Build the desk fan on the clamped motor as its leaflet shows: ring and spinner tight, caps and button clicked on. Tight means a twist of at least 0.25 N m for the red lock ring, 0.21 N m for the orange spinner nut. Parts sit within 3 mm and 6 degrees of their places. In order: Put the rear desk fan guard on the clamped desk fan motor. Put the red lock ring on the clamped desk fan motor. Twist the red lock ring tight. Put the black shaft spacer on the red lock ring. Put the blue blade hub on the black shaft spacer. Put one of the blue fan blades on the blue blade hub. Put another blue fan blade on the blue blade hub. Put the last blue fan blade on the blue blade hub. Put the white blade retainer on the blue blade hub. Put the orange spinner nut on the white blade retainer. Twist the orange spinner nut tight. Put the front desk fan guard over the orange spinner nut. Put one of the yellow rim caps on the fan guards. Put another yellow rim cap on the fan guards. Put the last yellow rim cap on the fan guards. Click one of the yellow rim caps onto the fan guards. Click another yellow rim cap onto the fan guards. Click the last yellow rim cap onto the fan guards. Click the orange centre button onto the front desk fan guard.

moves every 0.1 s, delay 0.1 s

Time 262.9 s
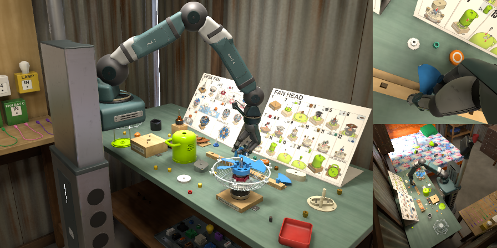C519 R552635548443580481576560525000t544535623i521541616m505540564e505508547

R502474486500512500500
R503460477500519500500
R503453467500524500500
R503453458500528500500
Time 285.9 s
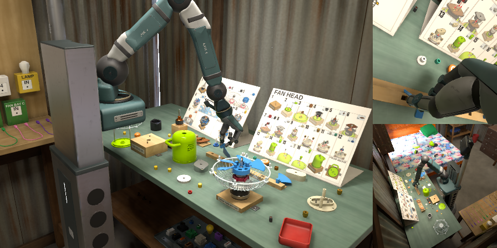C519 R541633558476596485593527524000t543534623i521542616m505540564e493493552

R500500500
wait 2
R499501499
R498502498
R498503498
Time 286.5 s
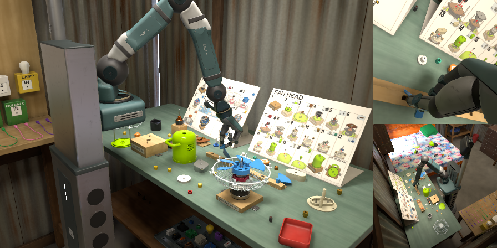C519 R540633557476596485593527524000t543534623i521542616m505540564e493493552

R499504498500501500500
R499504497500501502500
R498504496500501503500
R497503495500501505500
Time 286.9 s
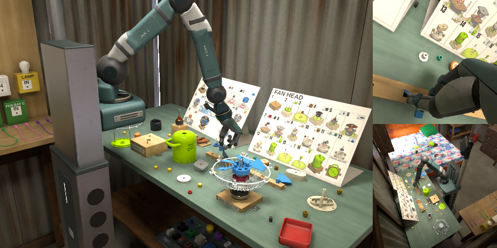C519 R540635556474595485593529523000t543534623i520542616m505540564e495495552

R497503493500502507500
R498504492499502508500
R498505492499501508500
R497505493499501508500
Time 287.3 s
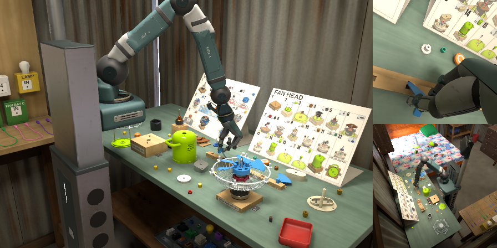C519 R538637553463592485590539521000t543533623i520542616m505540564e496496550

R497505493500501509500
R498505493500501509500
R498505493500501509500
R498506494500500509500
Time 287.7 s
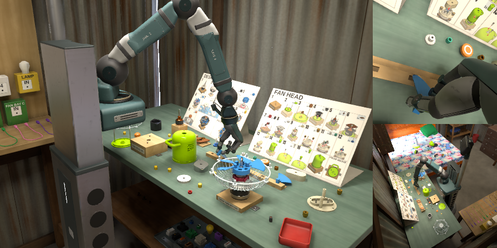C519 R536638550451586486584551519000t543533623i520542616m505540564e499499548

R498507494500500509500
R498507495500500507500
R498507496500499505500
R498506497t498502500
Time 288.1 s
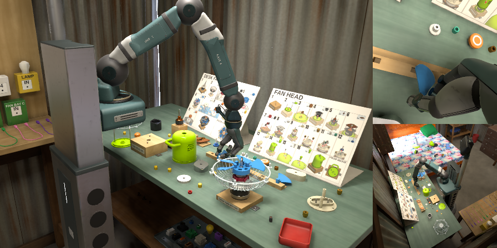C519 R535641548442580485578560520000t543534623i520542616m505540564e502504547

R498507498
R498508498500499500500
R498508499
R499507499
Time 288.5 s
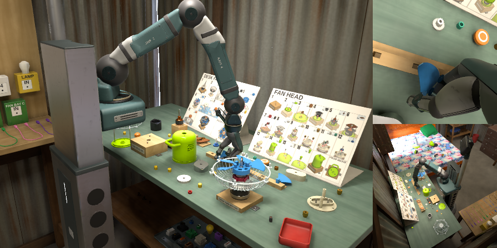C519 R534644547442580485577560521000t543534623i520542616m505540564e504506547

R499506499
R499502499
R499497500
R500491500
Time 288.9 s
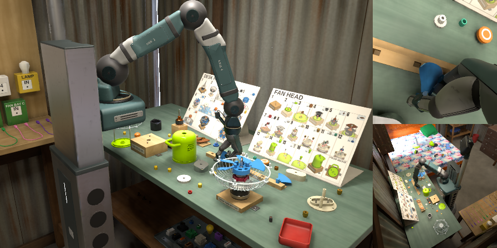C519 R534645547442580485577560521000t543534623i520542616m505540564e504507546

R500486500
R500486500
R500490500
R500495500
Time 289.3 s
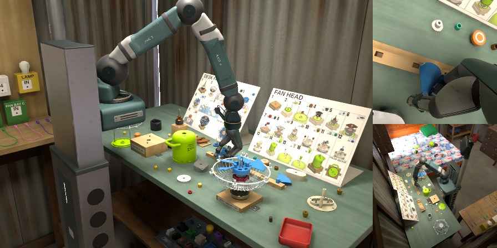C519 R534640547442580485577560521000t543534623i520542616m505540564e502503547

hold
hold
hold
R503500500500499500500
R508500500500498500500
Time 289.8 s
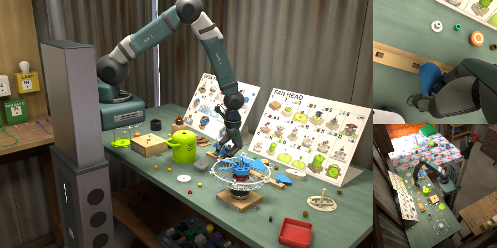C519 R534640547442580484577560521000t543534623i520542616m505540564e501503547

R514500500500497500500
R519500500500497500500
R521500499500496500500
R521500499500496500500
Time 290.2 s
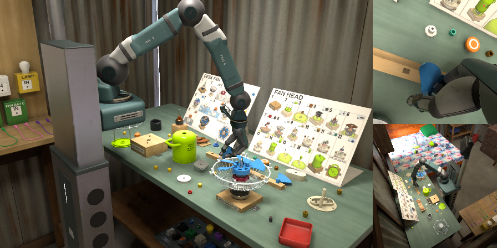C519 R542640547443580481576560525000t543534623i520542616m505540564e504506547

R520501500500496499500
R518502500500497499500
R514505499
R510507499
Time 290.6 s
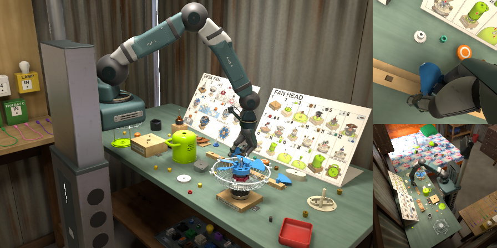C519 R550641546444580479575560528000t543534623i520542616m505540564e506510547

R507506500
R505503500
hold
R500501500
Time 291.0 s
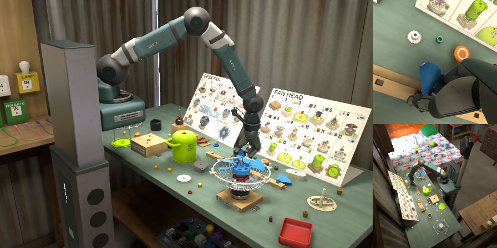C519 R552642546444580479575560528000t543534623i520542616m505540564e508512547

hold
R500500500
hold
R500502500
R499504500
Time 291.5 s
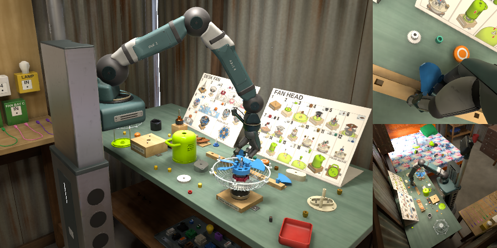C519 R552643546444580479575560528000t543534623i520542616m505540564e508513547

R499505501
R500505501
R501503500
R501502499
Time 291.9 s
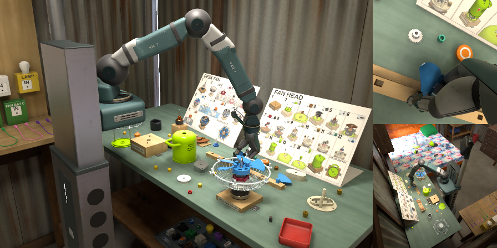C519 R552645547444580479575560528000t543534623i520542616m505540564e509514547

R501502499
R500502499
hold
R500501500
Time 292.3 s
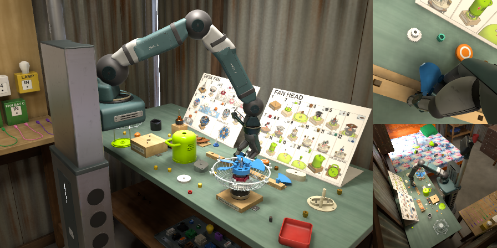C519 R552646546444580479575560528000t543534623i520542616m505540564e509515547

hold
hold
hold
hold
R499500501
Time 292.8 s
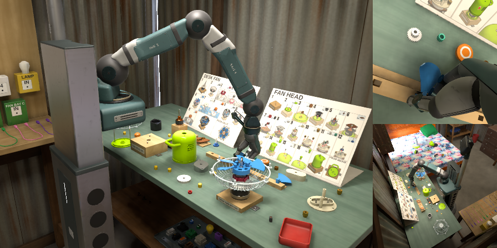C519 R552646546444580479575560528000t543534623i520542616m505540564e509515547

hold
R499499502500499500500
R498500502
R498500502
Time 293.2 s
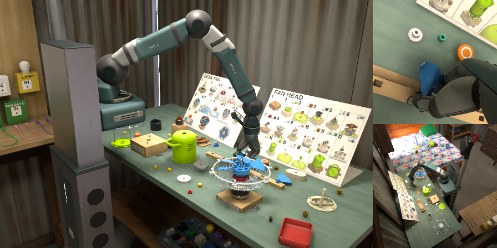C519 R552646547444580478575560529000t543534623i520542616m505540564e509514547

R499501502
R499502502
R499503501
R499503501500499501500
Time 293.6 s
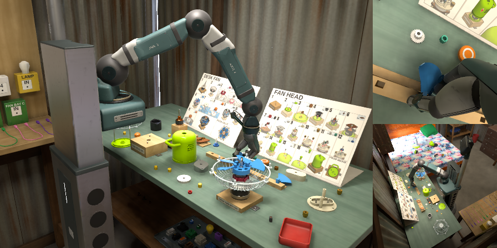C519 R551646547444580479575560529000t543534623i520541616m505540564e509514547

R499503501
R499503500500500500500
R498502500
hold
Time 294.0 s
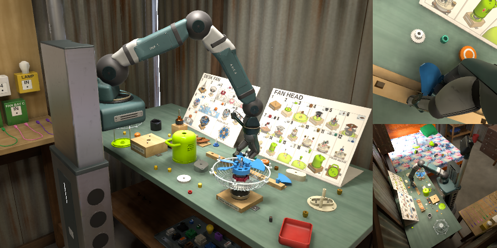C519 R551646547444580478574560529000t543533623i520540615m505540564e509515547

Rt498502500
R499501500i500502501
hold
R500500500
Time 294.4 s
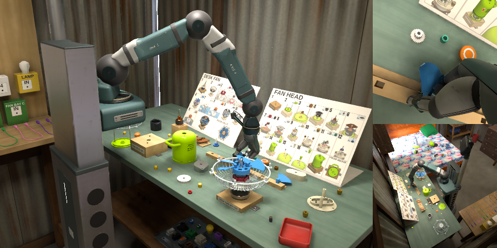C519 R551646547444580478574560529000t543533623i520541615m505540564e509515547

R501500499
R502500498
R502500498500501500500
R501501498i500499500
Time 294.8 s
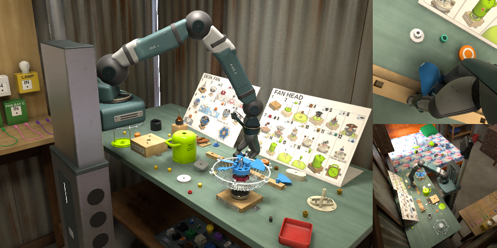C519 R552646547444580478574560529000t543533623i520542616m505540564e509515547

R501501499
R501501499
hold
R500501500
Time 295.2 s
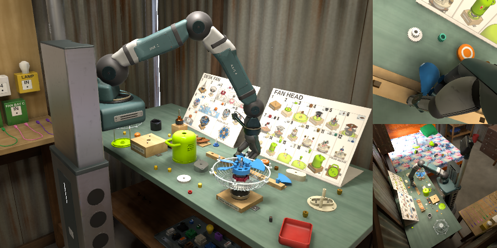C519 R552647546444580479575560528000t543533623i520542616m505540564e510516547

hold
R500501500
hold
hold
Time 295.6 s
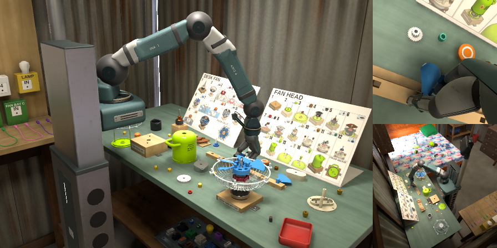C519 R552647547444580479575560528000t543533623i520541616m505540564e510516547

Rt500503499
Rt500504499
Rt500505499i500501500
Rt500505499
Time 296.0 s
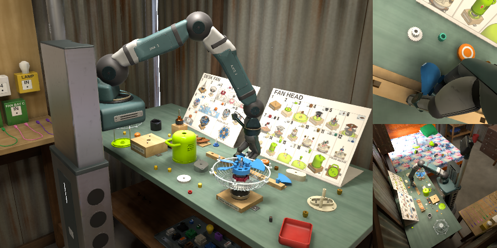C519 R552647546444580479575560528000t544534623i520541616m505540564e510516547

Rt500505499
Rt500504499
Rt500503499
hold
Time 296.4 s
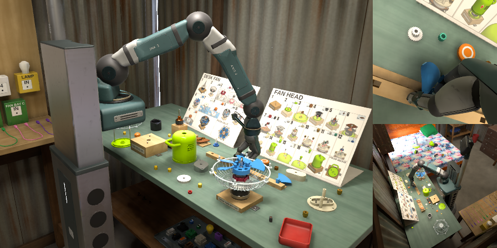C519 R552647546444580479575560528000t546537622i520542616m505540564e510516547

hold
Rt501498500
Rt501496500
Rt502496501
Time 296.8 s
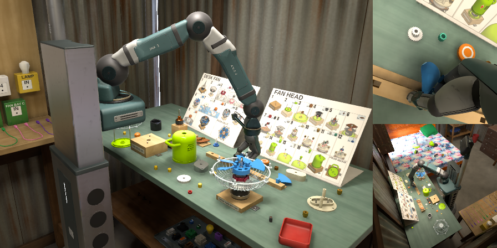C519 R552647546444580479575560528000t547535622i520542616m505540564e510516547

Rt501498500i500501500
Rt504501499
Rt504503499
Rt503502499
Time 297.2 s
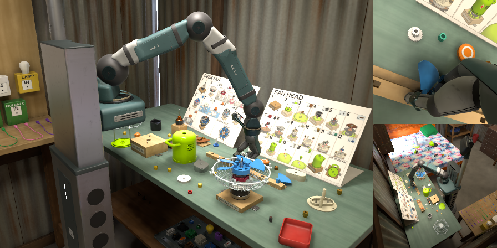C519 R552647546444580479575560528000t550534621i520543616m505540564e510516547

hold
Rt500499500
R501499500
hold
R501497500500501500500
R502496500500502500500t500499500
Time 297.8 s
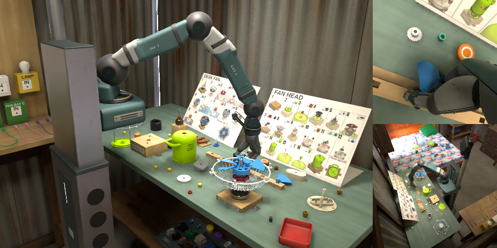C519 R552647546444580479575560528000t551534621i520543616m505540564e510516547

R501497501
R500498502500501500500
hold
R499499501
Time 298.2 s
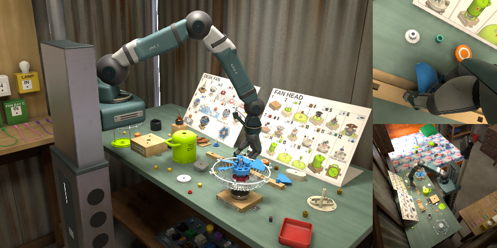C519 R553645547443580480575560527000t551534621i520543616m505540564e509515547

R499500501
R500500501
hold
hold
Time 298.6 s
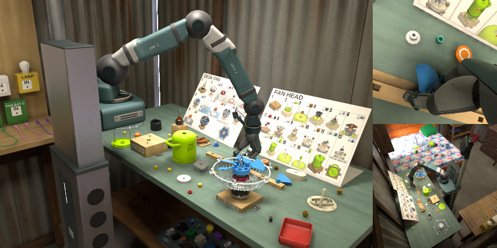C519 R553645547443580480575560527000t551534621i520543616m505540564e509515547

Rt496499501
Rt496498501
Rt496500501
Rt496501501
Rt496502501
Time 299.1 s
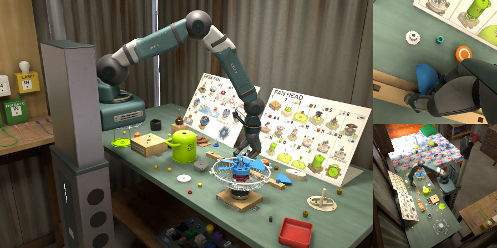C519 R553645547443580480575560527000t547533622i520543616m505540564e509515547

Rt496501501
Rt496501501
Rt496501501
hold
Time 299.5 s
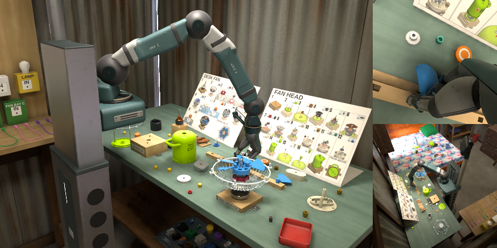C519 R553645547443580480575560527000t543533623i520543616m505540564e509515547

Rt496501501
hold
Rt496501500i500501500
Rt496500500
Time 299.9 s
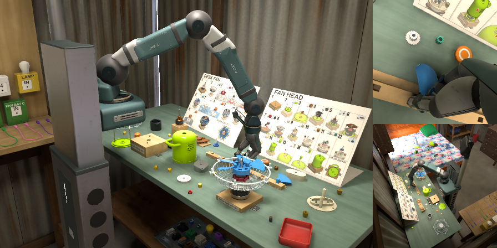C519 R553645547443580480575560527000t541533624i520544616m505540564e509515547

hold
R499500500
R498500500
R498500500
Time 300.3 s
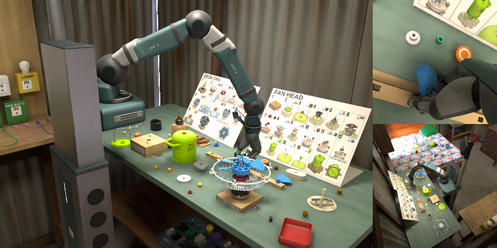C519 R552645547443580480575560526000t540533624i520544616m505540564e509515547

R498501500
R497501501
R497501501
R498501501t496504500
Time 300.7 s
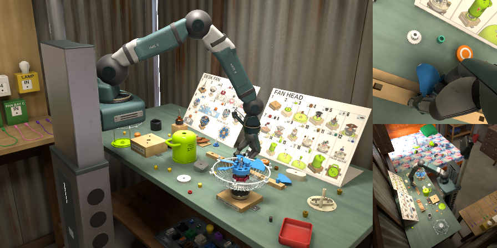C519 R552645547443580480575560526000t540532624i520544616m505540564e509514547

R498502501t497505500
Rt497505499
Rt497505499
R499501500t497505499
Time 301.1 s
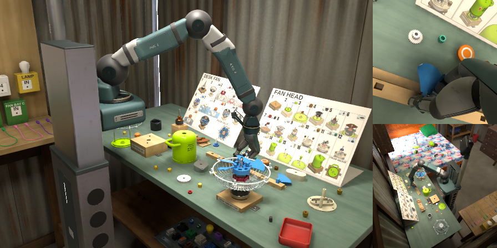C519 R551646548443580480575560526000t541534623i520545616m505540564e509515547

hold
hold
R499501501
hold
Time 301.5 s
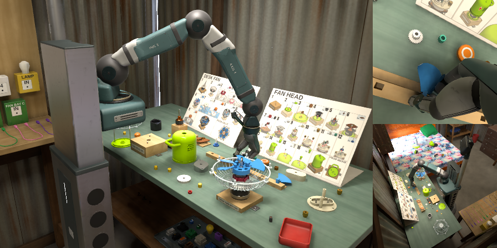C519 R551646547443580480575560527000t541535623i520545616m505540564e509515547

R499502501
R499503501
R499504501500499500500
hold
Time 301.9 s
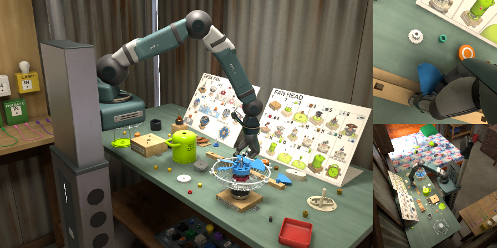C519 R551646548443580480575560527000t541534623i520544616m505540564e509515547

R499502501
hold
hold
Rt500502500
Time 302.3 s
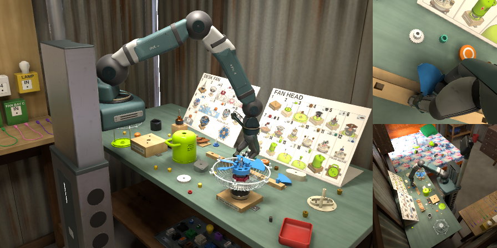C519 R551647548444580479575560527000t542534623i520544616m505540564e509515547

Rt501501500
hold
Rt501502499
Rt501502499
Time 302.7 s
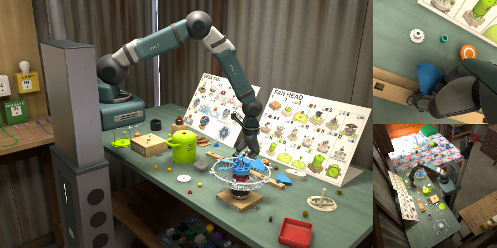C519 R551647548444580479575560527000t544534623i520544616m505540564e509515547

Rt501501499
Rt501500500
hold
Rt502500500
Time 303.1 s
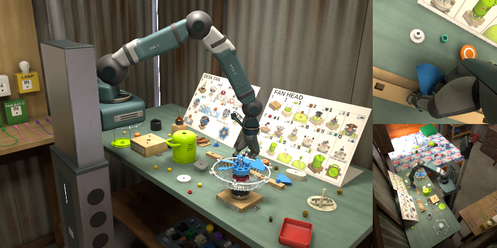C519 R551647548444580480575560527000t546534622i520544616m505540564e509515547

hold
hold
Rt510501497
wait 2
R500500500
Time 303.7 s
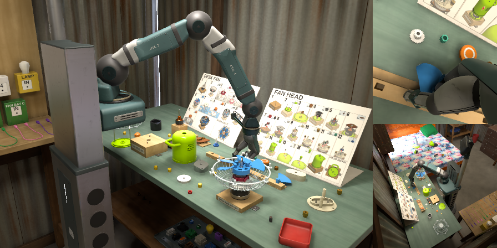C519 R551647548444580480575560527000t555535620i520544616m505540564e509515547

hold
R501498500
R501495499
R500492499500501500500
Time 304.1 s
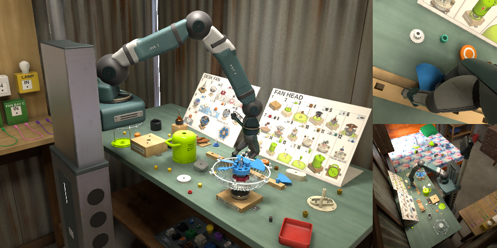C519 R552646548444580480575560527000t556535619i520544616m505540564e509515547

R500491499
R501490500
R501490500
hold
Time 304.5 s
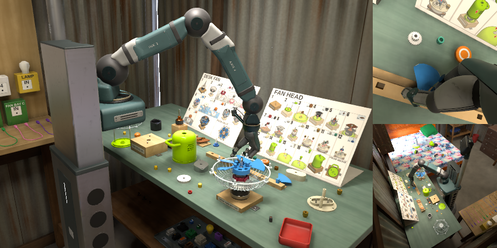C519 R552642548443580480575560527000t556535619i520544616m505540564e508512547

hold
hold
Rt495501501i500497500
hold
hold
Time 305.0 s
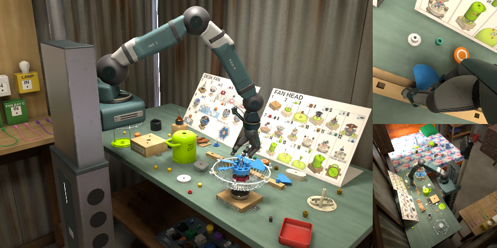C519 R552642548443580480575560527000t554536620i520543616m505540564e507512547

hold
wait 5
R498499503
R496500506500499500500
R496502506500498500500
